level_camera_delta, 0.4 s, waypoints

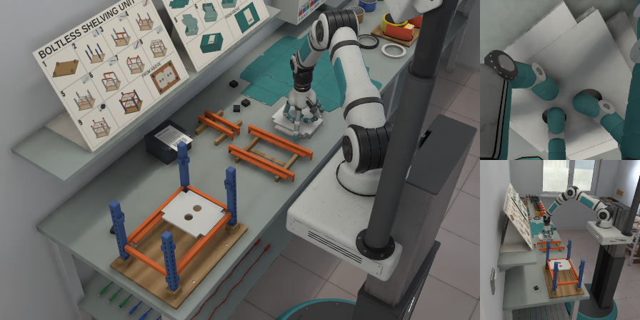R 240 1396 1640, 6 100 -4, -82 8 57, 21, tips 0 -16 129, 97 -32 142, 14 14 132, -15 14 132, -94 -30 143. Base. Camera 1417, 1 70 72, 100 -1 0

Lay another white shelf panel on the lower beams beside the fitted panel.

R500498500499500500485t500500500i497501502m495499498r506499497l506502502 B499501500
